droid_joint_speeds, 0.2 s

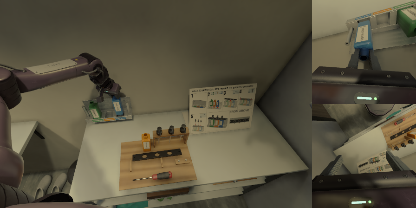R joints -7 146 27 104 -83 57 126, 413 -301 598, 0 0 -100, 0 100 0, 110. L joints 90 54 -109 71 -53 -1 111, 630 410 243, 34 2 -94, -5 100 0, 23. Torso joints 921. Base. Head 16 47. Camera 133 23 811, 65 19 -73, 28 -96 0

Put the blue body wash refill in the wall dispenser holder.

[0.00, 0.00, 0.00, 0.00, 0.00, 0.00, 0.00, 0.00, 0.00, 0.00, 0.00, 0.02, 0.00, -0.01, 0.01, 1.00, 0.000, 0.000, 0.000, 0.00, 0.00, 0.00]
